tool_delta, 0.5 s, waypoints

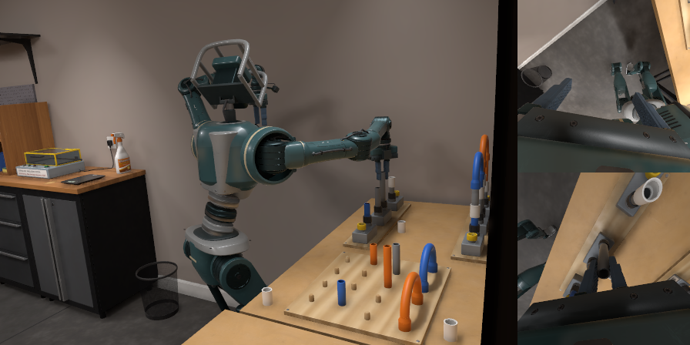R 463 411 1684, 0 100 1, 97 0 23, 20. L -5 173 1861, 0 100 -1, 25 -1 -97, 110. Base. Camera 585, -2 21 98, 100 8 0

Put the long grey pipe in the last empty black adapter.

R498499507500499500480 L501500500 B500500500
